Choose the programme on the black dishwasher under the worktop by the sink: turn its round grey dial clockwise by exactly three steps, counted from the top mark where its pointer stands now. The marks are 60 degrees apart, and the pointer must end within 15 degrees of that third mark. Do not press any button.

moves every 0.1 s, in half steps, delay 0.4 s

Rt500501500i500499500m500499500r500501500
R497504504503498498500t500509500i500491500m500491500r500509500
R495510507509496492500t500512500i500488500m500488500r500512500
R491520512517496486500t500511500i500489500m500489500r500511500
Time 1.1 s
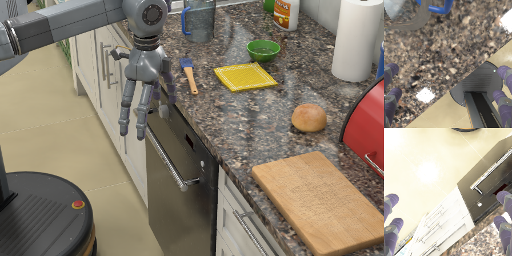C533 R473701575500600500539500592151t522413676i522587676m478587676r478413676e369651548 L466699714500600500461500408151t522588676i522412676m478412676r478588676e420661805

R489526518523494480500t500507499i500490499m500490499r500510499
R488528523527492478500t500505500i500489500m500489500r500511500
R485532527528492480500t500505500i500489500m500489500r500511500
R484532529528494480500t500507500i500488500m500488500r500512500
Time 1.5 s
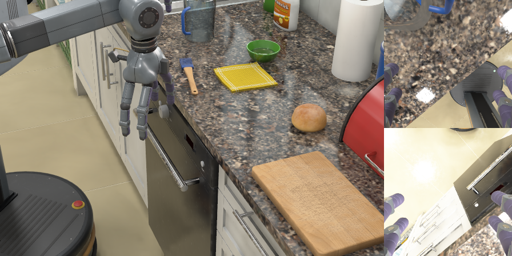C533 R473703577504600505537494593134t522423676i522577676m478577676r478423676e367652546 L466700714500600500461500408151t522588676i522412676m478412676r478588676e420661805

R485534531529494479500t500508500i500489500m500489500r500511500
R486532533529494479500t500508500i500489500m500489500r500511500
R485534538529496479500t500508500i500488500m500488500r500512500e442524487
R486536540529496479500t500509500i500488500m500488500r500512500
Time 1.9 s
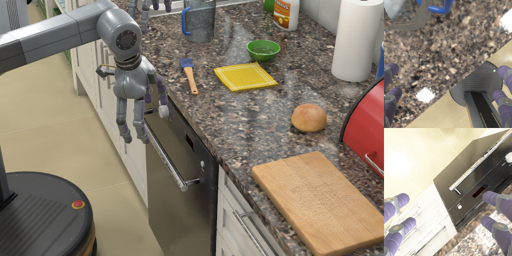C533 R471710583519595525529471591114t522431676i522563676m478563676r478437676e356660540 L466700714500600500461500408151t522588676i522412676m478412676r478588676e420661805

R485536543529496479500t500509500i500488500m500488500r500512500
R485538547530498481500t500509500i500495500m500495500r500505500
R483540551530500481500t500510500i500495500m500495500r500505500
R483542555530502481500t500512500
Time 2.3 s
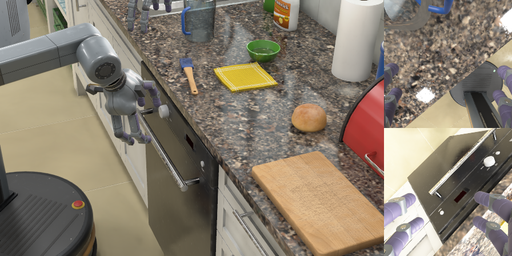C533 R468717592532583545519447583088t522442676i522549676m478549676r478451676e343667536 L466699714500600500461500408151t522588676i522412676m478412676r478588676e420661805

R483544560529502482500t500503500i500493499m500493499r500507499
R483544564529504482500t500509498i500482496m500482496r500518496
R483544567529508482500t500504499i500496499m500496499r500504499
R482546570526510481500t500502500i500506501m500506501r500494501
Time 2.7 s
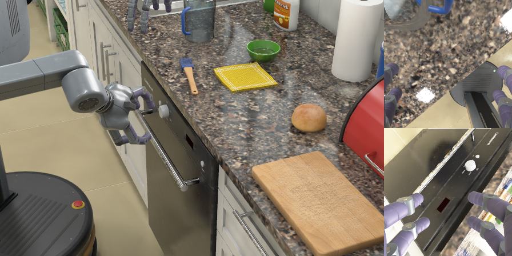C533 R465725603543565563508428569067t522454676i522541676m478541676r478459676e333673535 L466700714500600500461500408151t522588676i522412676m478412676r478588676e420661805

R480546575524512482500
R480546578522516483500t500499501e502530503
R480546578520520482500e507536505
R483540567514520485500
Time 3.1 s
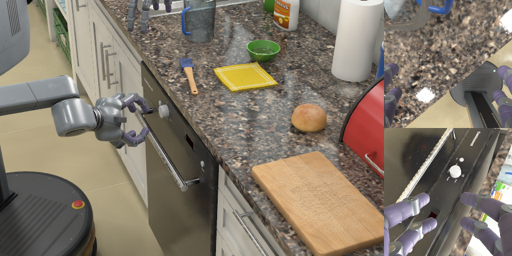C533 R462734618554544572500414552049t522462675i522530674m478530674r478470674e327679535 L466700714500600500461500408151t522588676i522412676m478412676r478588676e420661805

R487530551508516491500
R493516532503510494500
R496506514
hold
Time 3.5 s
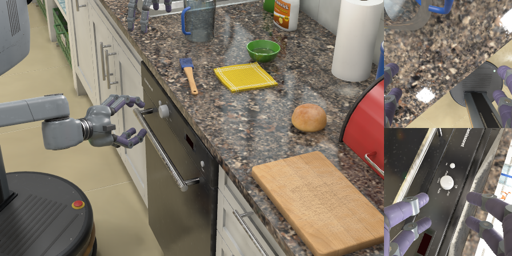C533 R458743635568524569493408538059t522461676i522539676m478539676r478461676e327686536 L466700714500600500461500408151t522588676i522412676m478412676r478588676e420661805

hold
R501502502502502499500t500501500i500499500m500499500r500501500
R512508516501510493500t500505500i500495500m500495500r500505500
R521514534499518487500t500505500
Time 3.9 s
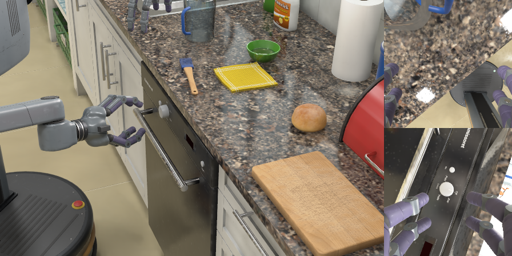C533 R457746640573519565492407536059t522461676i522539676m478539676r478461676e329692537 L466700714500600500461500408151t522588676i522412676m478412676r478588676e420661805

R530518545500522484500t500505500i500495500m500495500r500505500
R536522551499526482500t500505500i500495500m500495500r500505500
R538522552499528482500t500505500i500495500m500495500r500505500
R539520549500526484500t500504499i500495499m500495499r500505499
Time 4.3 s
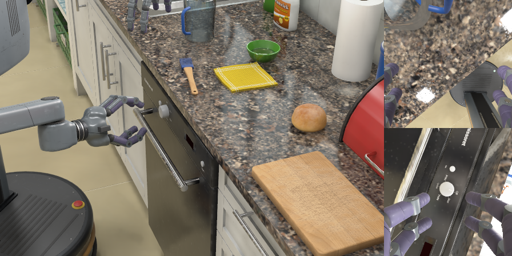C533 R459747643577516562490408537053t522464676i522536676m478536676r478464676e330694537 L466699714500600500461500408151t522588676i522412676m478412676r478588676e420661805

R535518542499520487500t500510497i500485496m500485496r500515496
R529512532499516489500t500501500i500499500m500499500r500501500
R522506519t500498501
R518500511i500507502m500507502r500493502
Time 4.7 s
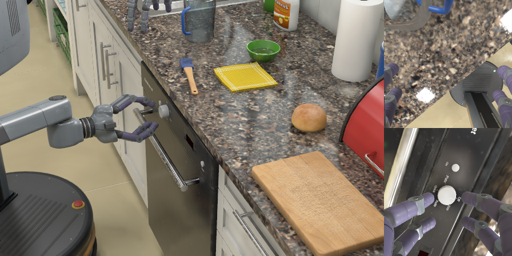C533 R467751653589505546485409539041t522470676i522530676m478530676r478470676e344706543 L466699714500600500461500408151t522588676i522412676m478412676r478588676e420661805

R515500506
R509500504500500500500t500499500
hold
hold
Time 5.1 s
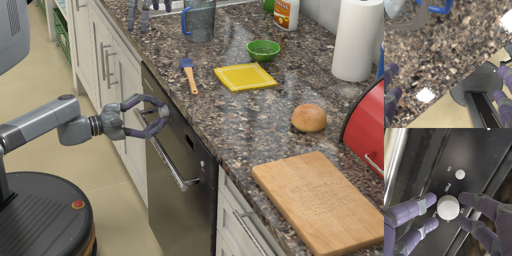C533 R474753659593500538483410541036t522472676i522527675m478527675r478473675e353717551 L466700714500600500461500408151t522588676i522412676m478412676r478588676e420661805

R500500500
hold
Rt500504500i500496500m500496500r500504500
hold
Rt500504500i500496500m500496500r500504500
Rt500504500i500496500m500496500r500504500
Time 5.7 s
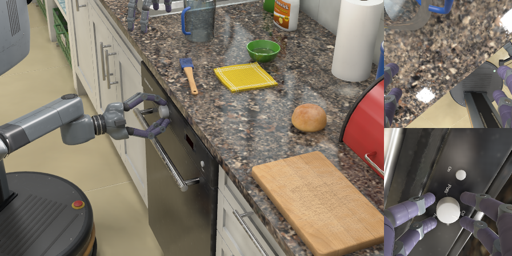C533 R475753660593500538483410541039t522471676i522529676m478529676r478471676e355717552 L466700714500600500461500408151t522588676i522412676m478412676r478588676e420661805

Rt500504500i500496500m500496500r500504500
Rt500504500i500496500m500496500r500504500
Rt500504500i500496500m500496500r500504500
Rt500504500i500496500m500496500r500504500
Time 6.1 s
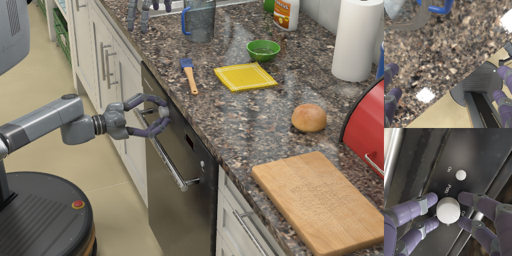C533 R476753660593500538483410541030t522476676i522525676m478525676r478475676e355717552 L466700714500600500461500408151t522588676i522412676m478412676r478588676e420661805

Rt500504500i500496500m500496500r500504500
Rt500504500i500496500m500496500r500504500
Rt500504500i500496500m500496500r500504500
Rt500505500i500496500m500501500r500504500
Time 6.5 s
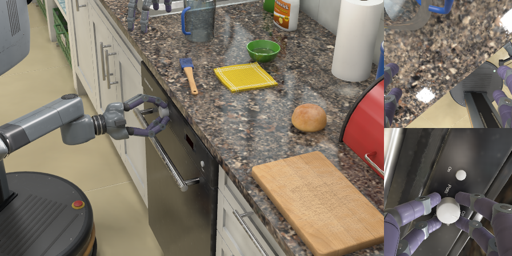C533 R476753660593500538483410541020t522481676i522520676m478520676r478480676e355717552 L466700714500600500461500408151t522588676i522412676m478412676r478588676e420661805

Rt500505500i500501500m500501500r500499500
Rt500506500i500501500r500499500
Rt500506500
Rt500507499
Rt500509495i500488495m500488495r500512495
Rt499517490i500476489m500476489r500524489
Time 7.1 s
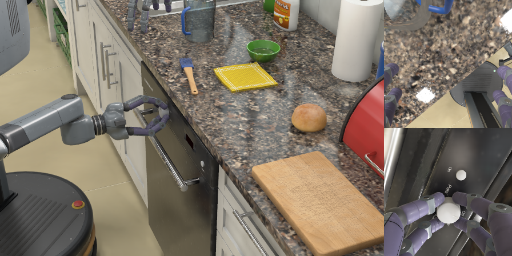C533 R475753660593500538483410541011t522487677i522517676m478518676r478484676e355717552 L466700714500600500461500408151t522588676i522412676m478412676r478588676e420661805

R500498500503500501500t499523486i500468483m500467483r500531483
R499498498520500507500t499516492i500477490m500477490r500522490
R499498498542500518500t499514493i500480491m500479491r500520491
R499500498568500526500t498513493i500478489m500477489r500523489
R499500498586500534500t498515492i500475487m500474487r500526487
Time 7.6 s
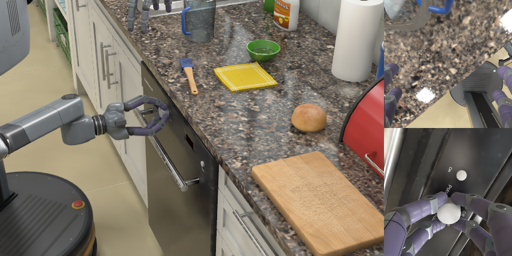C533 R476753660593500538484410541003t523491675i522514674m478515674r478487674e355717552 L466700714500600500461500408151t522588676i522412676m478412676r478588676e420661805

R499500498592500538500t498517491i500472485m500471485r500529485
R499500498595500538500
R499500498597500537500
R499502498594500537500
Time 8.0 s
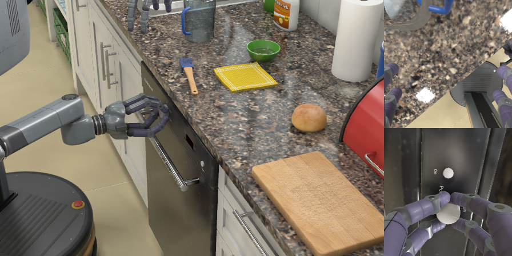C533 R476753660593500537499400503000t524495673i522513674m478514674r478487674e352721553 L466700714500600500461500408151t522588676i522412676m478412676r478588676e420661805

R499502498594500537500
R499502498594500537500
R499502498594500537500
R499502498595500538500e454542537
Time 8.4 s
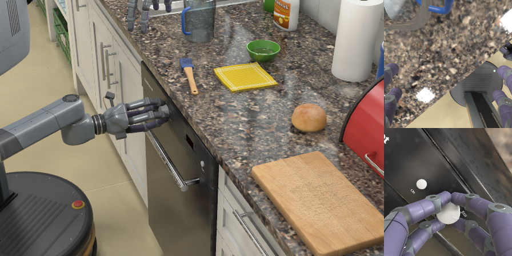C533 R476753660593500537525427436000t524497673i522512674m478514674r478487674e345728556 L466700714500600500461500408151t522588676i522412676m478412676r478588676e420661805

R499502498595500538500
R499502498594502537500
R497502499594502537500
R499502498591502536500
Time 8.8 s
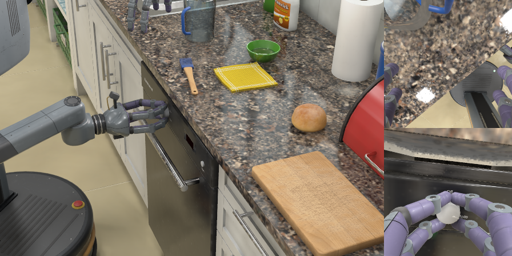C533 R476753660593500537537497407000t525497673i522512674m478513674r478487674e337735561 L466700714500600500461500408151t522588676i522412676m478412676r478588676e420661805

R499502498576502529500e479520528
R497502499553502521500
R497502499528502509500e493506508
R498502501508502502500
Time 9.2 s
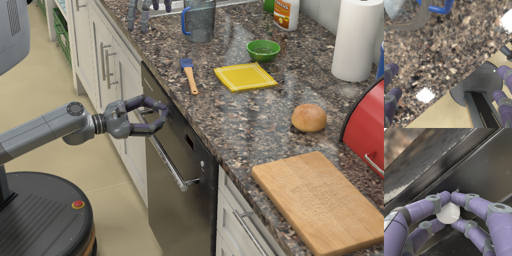C533 R476753660593501537527568432000t525497673i522512674m478513674r478487674e330742569 L466700714500600500461500408151t522588676i522412676m478412676r478588676e420661805

hold
hold
Rt498514492m500473486r500529485
Rt498504496i500483491m500483491r500518491
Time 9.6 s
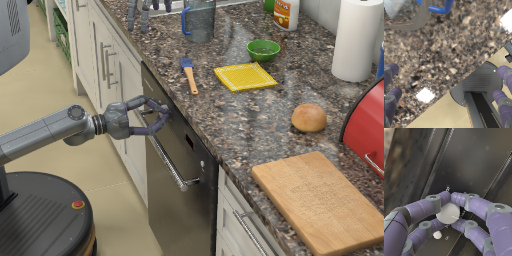C533 R476753660593500538517590459000t525497673i522512674m478513674r478487674e327744571 L466700714500600500461500408151t522588676i522412676m478412676r478588676e420661805

Rt498485501i500505499m500504499r500496499
Rt498473503i500520502m500520502r500481502
Rt498474504i500525503m500523503r500479502
R498498501t498476502i500519502m500520502r500481501
Rt499491500i500508500m500508500r500492500
Rt500498500i500501500m500501500r500499500
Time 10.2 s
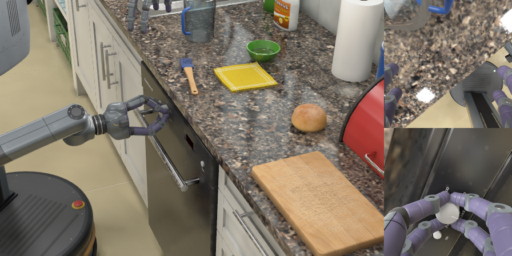C533 R476753659593500537516590459000t525494672i522512674m478513673r478485674e328744571 L466700714500600500461500408151t522588676i522412676m478412676r478588676e420661805

R499500498
R489500497
R477500492
R462500485e461488488
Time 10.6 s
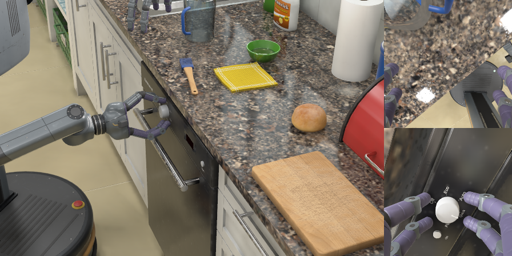C533 R476753660593500537516590459053t522463676i522535676m478536676r478464676e327744571 L466700714500600500461500408151t522588676i522412676m478412676r478588676e420661805

R447500479e444482486
R436498472
R429500471
R432500474
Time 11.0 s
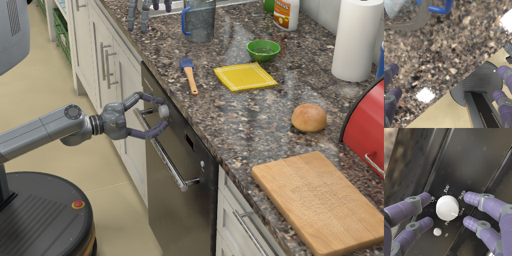C533 R473753659593500537516590459050t522465676i522535676m478535676r478465676e325743571 L466700714500600500461500408151t522588676i522412676m478412676r478588676e420661805

R442500478
R456500483
R474500490
R488500495
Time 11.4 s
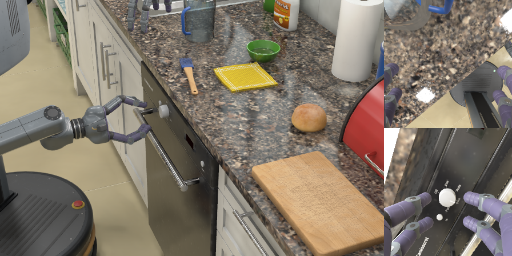C533 R459753653593501537516590458050t522465676i522535676m478535676r478465676e309738568 L466700714500600500461500408151t522588676i522412676m478412676r478588676e420661805

hold
hold
hold
hold
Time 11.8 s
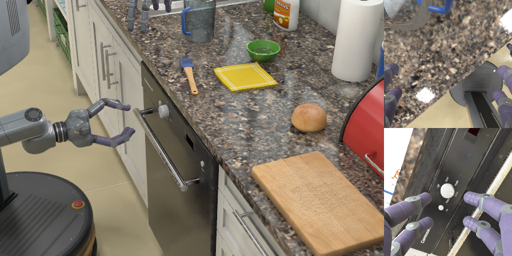C533 R449753649593501537516590458050t522465676i522535676m478535676r478465676e296734570 L466699714500600500461500408151t522588676i522412676m478412676r478588676e420661805

hold
hold
hold
hold
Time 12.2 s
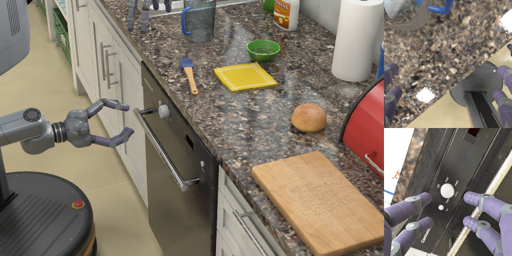C533 R449753649593500537516590459050t522465676i522535676m478535676r478465676e295735570 L466700714500600500461500408151t522588676i522412676m478412676r478588676e420661805

hold
hold
hold
hold
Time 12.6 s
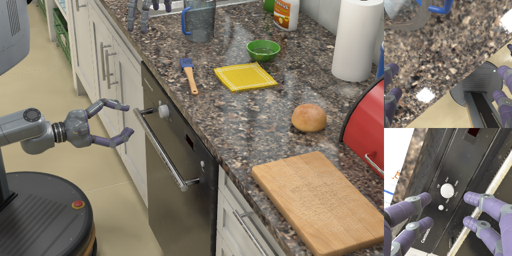C533 R449753649593500537516590459050t522465676i522535676m478535676r478465676e295735571 L466700714500600500461500408151t522588676i522412676m478412676r478588676e420661805

hold
hold
hold
hold
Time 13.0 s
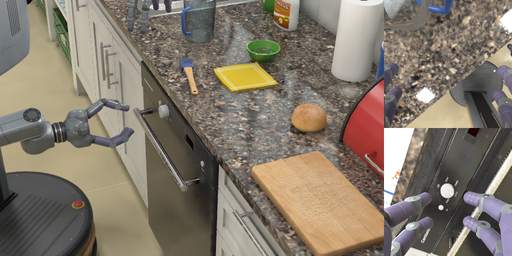C533 R449753649593500537516590459050t522465676i522535676m478535676r478465676e295735571 L466700714500600500461500408151t522588676i522412676m478412676r478588676e420661805

done
